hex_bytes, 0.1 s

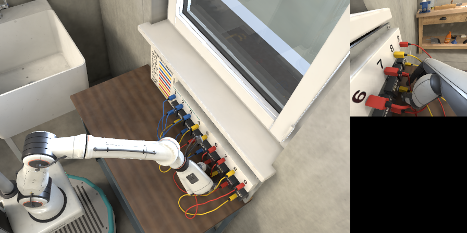R 230 1175 493, 47 77 44, 46 21 -86, 10, tips 22 44 177, 22 89 178, 9 61 105, -14 58 94, -31 55 84. Base. Camera 1248, 5 83 55, 100 -7 0

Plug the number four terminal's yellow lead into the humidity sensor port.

7C98057EC8188117D5ED5800800800800800800800800800800800800800800800800800800
